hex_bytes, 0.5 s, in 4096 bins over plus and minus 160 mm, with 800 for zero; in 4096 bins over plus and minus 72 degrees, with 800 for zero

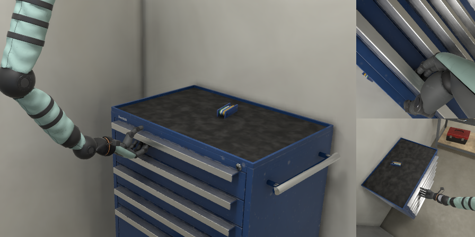R -112 613 1488, 57 -38 73, 38 91 17, 42, tips 15 18 124, 23 75 126, 5 76 125, -13 76 122, -34 76 109. Base. Camera 691, 0 35 94, 100 -1 0

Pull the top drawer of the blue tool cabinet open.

7FC7486E58748137F2ABF8008008008008008008008008008008008008008008008047FE800
